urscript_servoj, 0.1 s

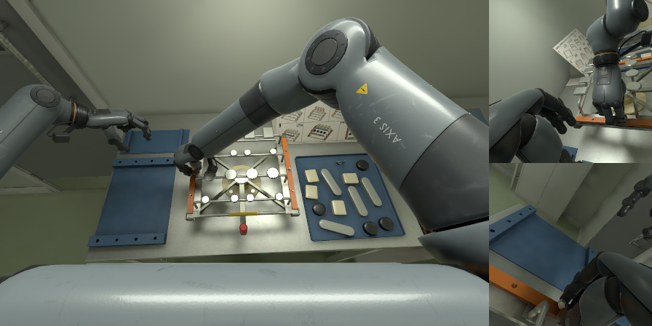R joints 97 5 -122 79 135 -4 -29, 458 180 109, -2 2 -100, 8 100 2, 6, tips 16 32 124, 24 55 126, 6 55 124, -13 42 58. L joints 3 65 -7 105 101 -64 -36, 493 321 231, -12 -23 -97, -64 76 -10, 50, tips 16 -13 124, 27 -80 125, 6 -80 125, -13 -40 67. Torso joints 869. Base. Head 0 60. Camera 116 0 753, 50 0 -87, 0 -100 0
servoj([1.6846, 0.0863, -2.1355, 1.3824, 2.3565, -0.0677, -0.5007]) # right
rq_move(238) # right
set_thumb([0.016, 0.032, 0.124]) # right
set_index([0.024, 0.055, 0.126]) # right
set_middle([0.006, 0.055, 0.124]) # right
set_ring([-0.013, 0.042, 0.058]) # right
servoj([0.0574, 1.1372, -0.1249, 1.8247, 1.7608, -1.1242, -0.6352]) # left
rq_move(121) # left
set_thumb([0.016, -0.013, 0.124]) # left
set_index([0.027, -0.080, 0.125]) # left
set_middle([0.006, -0.080, 0.125]) # left
set_ring([-0.013, -0.040, 0.067]) # left
set_torso([0.869])
set_base([0.000, 0.000, 0.0000])
set_head([-0.0017, 1.0458])

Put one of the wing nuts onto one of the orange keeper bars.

servoj([1.6827, 0.0861, -2.1352, 1.3809, 2.3559, -0.0687, -0.5010]) # right
rq_move(233) # right
set_thumb([0.016, 0.030, 0.124]) # right
set_index([0.024, 0.055, 0.125]) # right
set_middle([0.006, 0.056, 0.124]) # right
set_ring([-0.014, 0.042, 0.058]) # right
servoj([0.0584, 1.1371, -0.1253, 1.8242, 1.7607, -1.1246, -0.6348]) # left
rq_move(122) # left
set_index([0.026, -0.080, 0.125]) # left
set_ring([-0.013, -0.040, 0.066]) # left
set_base([0.000, 0.000, 0.0005])
set_head([-0.0006, 1.0457])
